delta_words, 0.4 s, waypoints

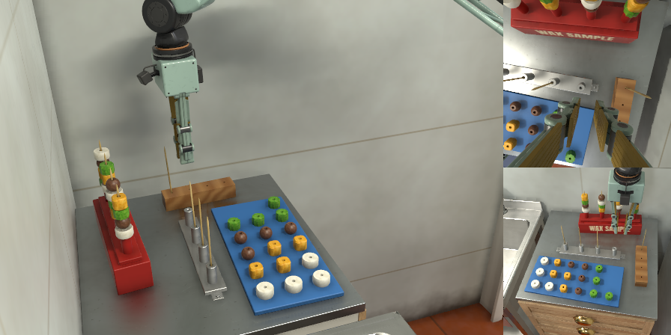R -182 586 1204, 2 100 -2, -34 3 94, 26. Camera 1689, -1 47 88, 100 3 0

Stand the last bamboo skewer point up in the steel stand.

R left 66 up 9 away 90 tipaway 0 open 4
